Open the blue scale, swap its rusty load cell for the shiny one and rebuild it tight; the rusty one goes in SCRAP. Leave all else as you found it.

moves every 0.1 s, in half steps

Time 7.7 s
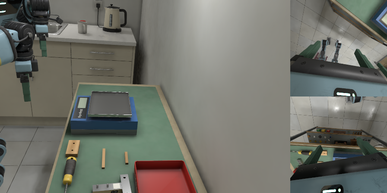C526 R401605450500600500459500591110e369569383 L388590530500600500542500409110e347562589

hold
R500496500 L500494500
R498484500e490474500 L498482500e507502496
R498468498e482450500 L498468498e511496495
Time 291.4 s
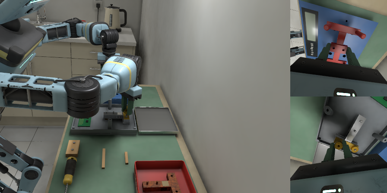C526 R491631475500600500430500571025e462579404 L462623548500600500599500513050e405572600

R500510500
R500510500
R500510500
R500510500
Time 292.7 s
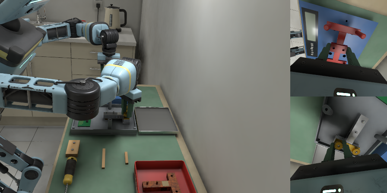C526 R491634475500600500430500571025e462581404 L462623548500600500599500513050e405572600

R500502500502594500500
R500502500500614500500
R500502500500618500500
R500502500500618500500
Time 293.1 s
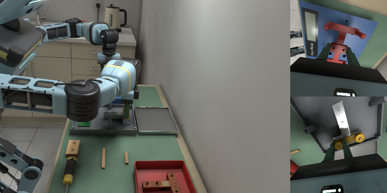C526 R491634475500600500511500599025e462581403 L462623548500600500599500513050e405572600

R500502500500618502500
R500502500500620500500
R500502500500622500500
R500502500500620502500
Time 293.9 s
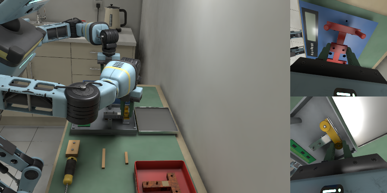C526 R491634475501600500595500469025e462584404 L462623548500600500599500513050e405572600

R500502500500620502500
R500502500502620502500
R500502500502620502500
R500502500500620502500
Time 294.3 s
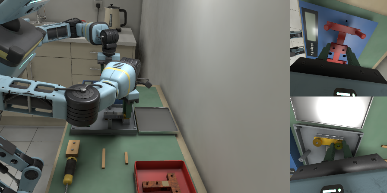C526 R491634475500600500546500411025e462586404 L462623548500600500599500513050e405572600

R500502500500620502500
R500502500502620502500
R500502500500620502500
R500502500500620500500
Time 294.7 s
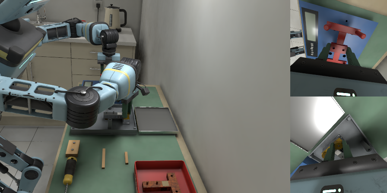C526 R491634475500600500450500414025e461588404 L462623548500600500599500513050e405572600

R500502500500620500500
R500502500500620502500
R500502500500616502500
R500502500500576502500
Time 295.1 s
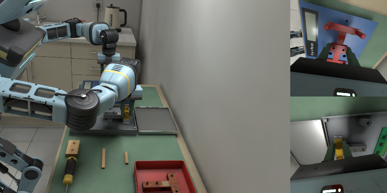C526 R491634475500600500402500479025e461590405 L462623548500600500599500513050e405572600

R500502500500528502512
hold
R500502500500500500500
hold
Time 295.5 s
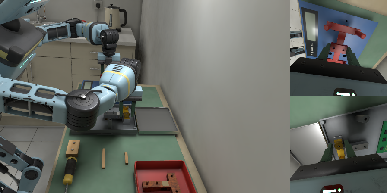C526 R491635475500600500401500485037e461590405 L462623548500600500599500513050e405572600

R500498500500494500500
R500498500500456500500
R500500500500410500500
R500500500500386500500
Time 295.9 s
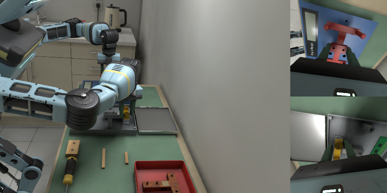C526 R491635475500600500411500454037e461589405 L462623548500600500599500513050e405572600

R500500500500380500500
R500500500502380498500
R500500500502380498500
R500500500500380500500
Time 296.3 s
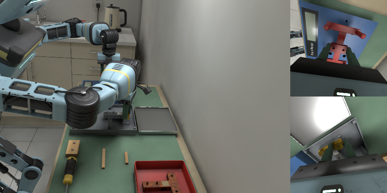C526 R491635475500600501491501400037e461587404 L462623547500600500599500513050e405572600

R500500500500380500500
R500500502500380498500
R500500500500380498500
R500498500500380498500
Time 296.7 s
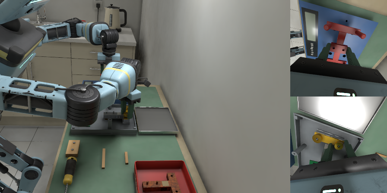C526 R491635475500600500572500431037e462586404 L462623548500600500599500513050e405572600

R500500500500382500500
R498500500500382500500
R498500500500380500500
R500500500500380498500
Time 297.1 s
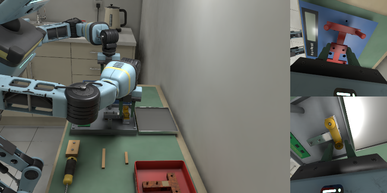C526 R491635475500600500600500501037e462584404 L462623548500600500599500513050e405572600

R500500500500380498500
R500500500500380500500
R500500500500382500500
R500500500500380500500
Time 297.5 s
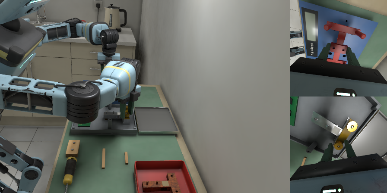C526 R491635475500600500553500585037e462583404 L462623548500600500599500513050e405572600

R500500498500380500500
R500500498500380500500
R500500500500380500500
R500500500500380500500
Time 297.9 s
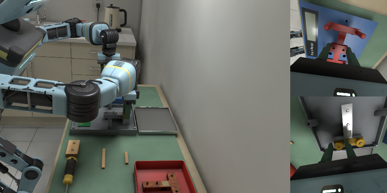C526 R491635475500600500467500595037e462582404 L462623548500600500599500513050e405572600

R500500500500386498464
R502498500502424498500
hold
R500500500500496500500
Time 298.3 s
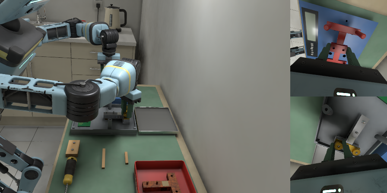C526 R491635475500600500430500571024e462582403 L462623548500600500599500513050e405572600

hold
hold
R500498500500550500500
R502498500500598502500
R502498500500618502500
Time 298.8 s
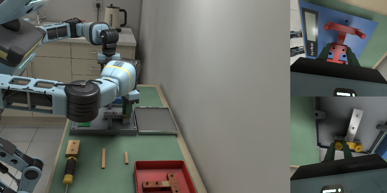C526 R491635475500600500458500591024e462582403 L462623548500600500599500513050e405572600

R502498500500620500500
R502498500500620500500
R502498500500620502500e500496500
R502498500500620502500
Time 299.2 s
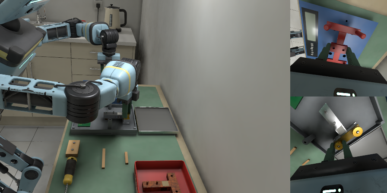C526 R491635475500600500544500590024e462583403 L462623548500600500599500513050e405572600

R502498500500620500500
R502498500500620500500
R502498500500622502500
R500498498500620502500
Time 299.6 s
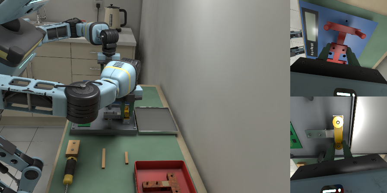C526 R491635475500600500598500522024e462583404 L462623548500600500599500513050e405572600

R500498498500620502500
R500498498500620502500
R500498500500620502500
R500498500500620502500
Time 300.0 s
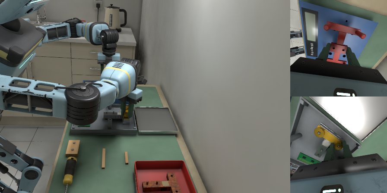C526 R492635475501600500578500438024e462585404 L462623548500600500599500513050e405572600

R500498500500620502500
R500498500500620502500
R500500500500620502500
R500500500502620502500
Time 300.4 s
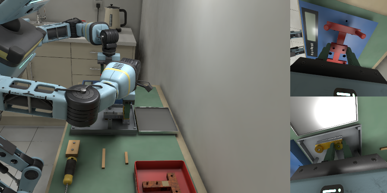C526 R492635475500600500501500400024e461586404 L462623548500600500599500513050e405572600

R500500500502620502500
R500500500500620502500
R500500500500620500500
R500500500500620500500
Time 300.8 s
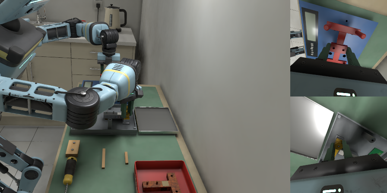C526 R491635475500600500423500437024e461588404 L462623548500600500599500513050e405572600

R500500500500612502500
R500500500500570502500
R500500500500526500512
hold
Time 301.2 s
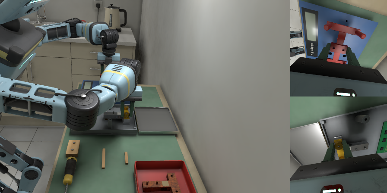C526 R491635475500600500401500484025e461590404 L462623548500600500599500513050e405572600

R500500500
R500500500500498502500
R500500500500490502500
R500500500500450500500
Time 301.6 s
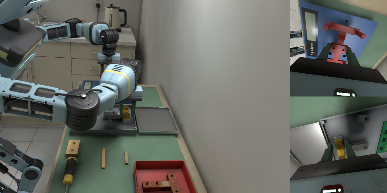C526 R492635475500600500402500483036e461590405 L462623548500600500599500513050e405572600

R498500500500406500500
R498500500500386500500
R500500500500380498500
R502500500502380498500
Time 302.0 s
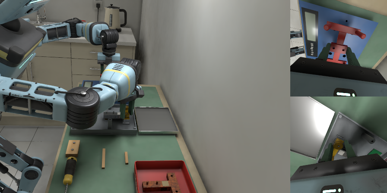C526 R491635475500600500442500419036e461588404 L462623548500600500599500513050e405572600

R500500500502380500500
R500500500500380500500
R500500500500380498500
R500498500500380498500
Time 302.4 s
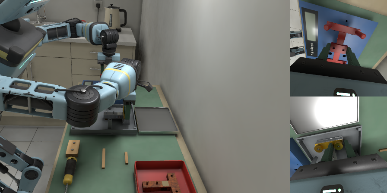C526 R492635475500600500516500401036e462586404 L462623548500600500599500513050e405572600

R500498500500380498500
R500500500500382500500
R500502500500382500500
R500500500500380500500
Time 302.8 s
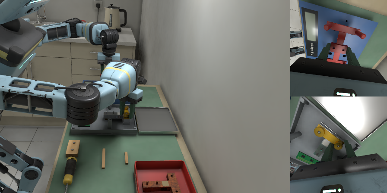C526 R492635475500600500592500460036e462585404 L462623548500600500599500513050e405572600

R500498500502380498500
R500500500502380498500
R500500500500380500500
R500500500498380500500
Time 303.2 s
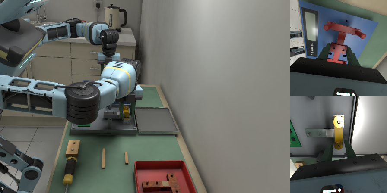C526 R491635475500600501593500536036e462583404 L462623548500600500599500513050e405572600

R500500500500380498500
R498500500502380500500
R500500500500380500500
R500500500500380498500
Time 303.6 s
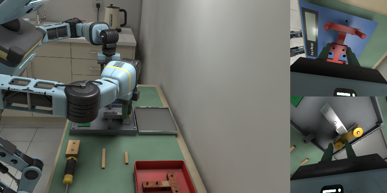C526 R491635475500600500520500598036e462582404 L462623547500600500599500513050e405572600

R500500500500382498500
R500500500500380500500
R500500500500388500464
R500500500500430500500
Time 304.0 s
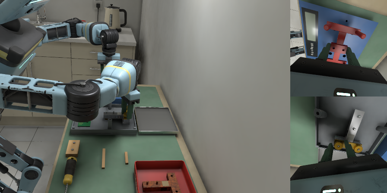C526 R491635475500600500438500578036e462582403 L462623548500600500599500513050e405572600

hold
R500498500500496500500
hold
hold
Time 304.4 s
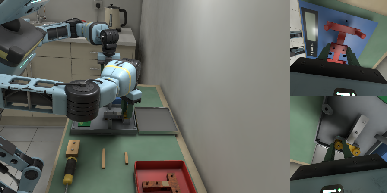C526 R491635475500600500430500571024e462582403 L462623548500600500599500513050e405572600

hold
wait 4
R500496500500550500500
R500496500500600500500
R500496500500618500500
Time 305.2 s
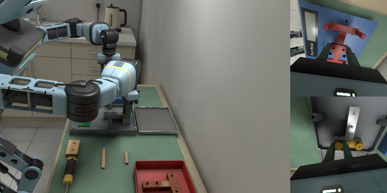C526 R491635475500600500469500595024e462582403 L462623548500600500599500513050e405572600

R500496500500620500500
R500496500500620502500
R500496500500620502500
R500496500500620502500e500496500
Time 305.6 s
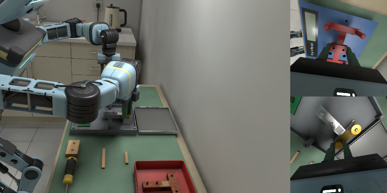C526 R491635475500600500554500584024e462583404 L462623548500600500599500513050e405572600

R500496500500620500500
R500496500500622500500
R500496500500622502500
R500496500500620502500
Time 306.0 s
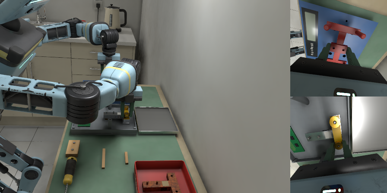C526 R491635475500600501599500510024e462583403 L462623548500600500599500513050e405572600

R500496500500620502500
R500496500500618502500
R500498500500620502500
R500498500500622502500
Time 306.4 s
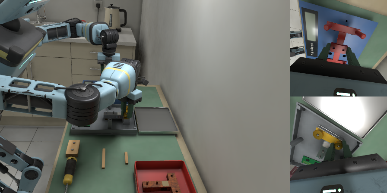C526 R491635475501600500571500429024e462585403 L462623548500600500599500513050e405572600

R500498500500620502500
R500498500500620502500
R500498500500620502500
R500498500500618502500
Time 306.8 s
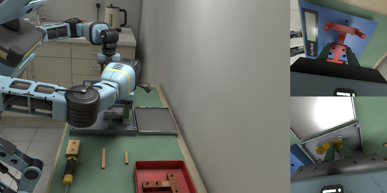C526 R491635475500600500490500401024e461586404 L462623548500600500599500513050e405572600

R500498500500620502500
R500498500500620502500
R500498500500620500500
R500498500500620500500
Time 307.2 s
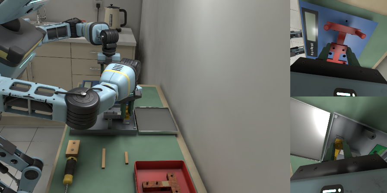C526 R491635475500600500416500446024e461589404 L462623548500600500599500513050e405572600

R500498500500612502500
R500498500500570502500
R500498500500526500512
hold
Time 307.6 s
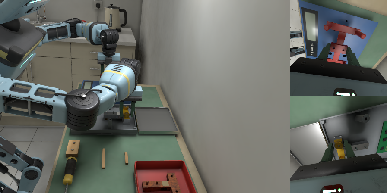C526 R492635475501600500401501485036e461590405 L462623548500600500599500513050e405572600

hold
hold
R500500500500492502500
R500500500500450500500
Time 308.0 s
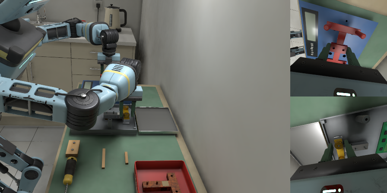C526 R492635475500600500401500483036e461590405 L462623548500600500599500513050e405572600

R500500500500406500500
R500500498500384500500
R500500500500382498500
R500500500500380498500
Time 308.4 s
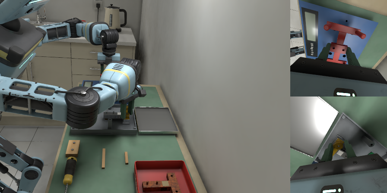C526 R491635475500600500451500413036e461588404 L462623548500600500599500513050e405572600

R498500500500380500500
R500500500500380500500
R500500500502380500500
R500498500502380500500
